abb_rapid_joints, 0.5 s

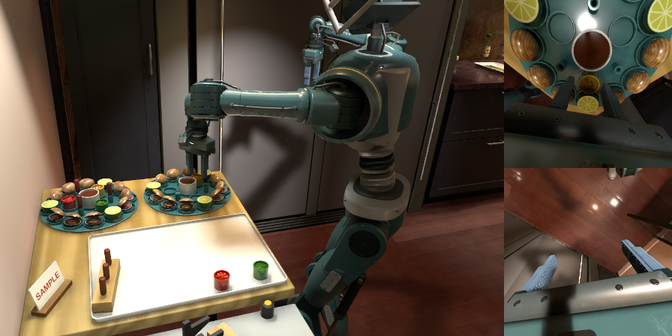R joints 42 97 -26 114 -79 102 -159, 324 -451 258, 0 0 -100, 0 100 0, 110. L joints 93 30 -113 89 -87 69 137, 494 149 56, 0 1 -100, 98 -18 -1, 47. Torso joints 451. Base. Camera -164 1240 671, 36 -83 -42, -91 -41 4
T_ROB_R: MoveAbsJ [41.8,97.1,-26.5,113.9,-78.6,101.9,-158.9], vmax, fine, tool0;
T_ROB_R: g_MoveTo 110.0;
T_ROB_L: MoveAbsJ [92.9,30.5,-112.9,88.7,-87.1,69.4,137.0], vmax, fine, tool0;
T_ROB_L: g_MoveTo 46.7;
Set_torso [450.9];
Set_base [0.0,0.0,0.0];

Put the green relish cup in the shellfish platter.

T_ROB_R: MoveAbsJ [41.6,97.4,-27.0,114.1,-78.7,101.2,-159.0], vmax, fine, tool0;
T_ROB_L: MoveAbsJ [101.7,49.3,-113.3,106.6,-86.7,74.5,128.5], vmax, fine, tool0;
T_ROB_L: g_MoveTo 42.7;
Set_torso [453.6];
Set_base [0.0,-0.1,0.0];
